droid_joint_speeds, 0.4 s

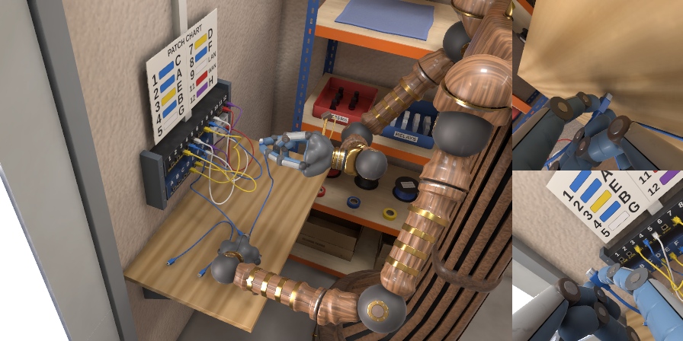R joints -14 34 -71 116 -55 -100 -121, 537 249 453, 100 8 -4, -4 0 -100, 0, tips 0 21 146, 14 1 181, 0 -24 105, -14 1 181. L joints 86 44 -100 87 -85 73 91, 568 294 36, 6 -76 -64, -3 64 -77, 0, tips 0 -34 117, 13 3 181, -1 7 149, -13 3 181. Torso joints 484. Base. Camera 266 1226 1254, 22 -72 -66, -94 -34 5

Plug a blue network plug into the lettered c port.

[0.00, 0.00, 0.00, 0.00, 0.00, 0.00, 0.00, 1.00, 0.000, 0.000, 0.000, 0.000, 0.000, 0.000, 0.000, 0.000, 0.000, 0.000, 0.000, 0.000, 0.05, 0.11, 0.06, 0.22, 0.04, 0.04, -0.15, 1.00, 0.000, 0.000, 0.000, 0.000, 0.000, 0.000, 0.000, 0.000, 0.000, 0.000, 0.000, 0.000, 0.000, 0.000, 0.000, 0.000]
